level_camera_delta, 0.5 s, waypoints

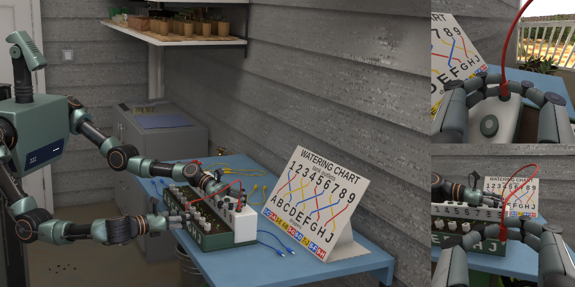R -70 698 1560, 86 0 50, 50 -10 -86, 6, tips 0 -13 129, 12 9 130, -12 11 130. L 103 702 1658, 70 20 -69, -71 9 -70, 6, tips 0 14 129, 12 -9 130, -12 -10 130. Base. Camera 842, 1 28 96, 100 -2 0

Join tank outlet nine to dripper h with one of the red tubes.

R502501500500500500494t500512493i500491495m500488494 L499505500500500500494t500487492i500510495m500512494 B500500500
